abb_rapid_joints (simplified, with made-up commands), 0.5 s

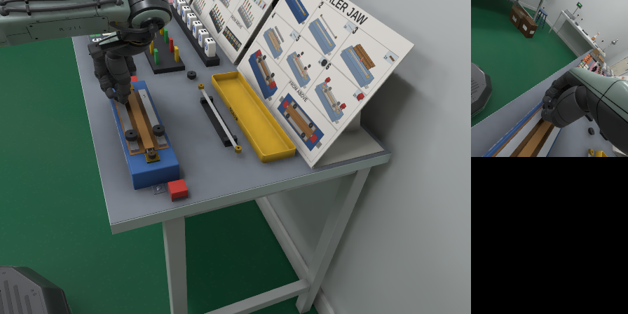R joints 9 20 71 35 -102 -106, 550 32 876, 1 0 -100, -19 98 -1, 14, tips 20 40 148, 31 72 149, 7 75 149, -13 51 68. Torso joints 791. Base. Camera 375 -690 1361, 42 61 -68, 86 -51 7
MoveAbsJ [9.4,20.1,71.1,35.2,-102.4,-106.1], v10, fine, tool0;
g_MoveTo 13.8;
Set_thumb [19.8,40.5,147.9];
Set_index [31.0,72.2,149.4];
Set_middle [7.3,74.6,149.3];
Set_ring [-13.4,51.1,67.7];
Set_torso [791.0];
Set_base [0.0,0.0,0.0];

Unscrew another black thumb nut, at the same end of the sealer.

MoveAbsJ [5.6,28.5,57.5,28.5,-110.5,-127.8], v150, fine, tool0;
g_MoveTo 15.0;
Set_thumb [19.8,39.2,148.2];
Set_index [31.2,73.3,149.4];
Set_middle [7.3,75.5,149.4];
Set_ring [-13.4,51.2,67.6];
Set_base [-0.2,0.0,0.0];
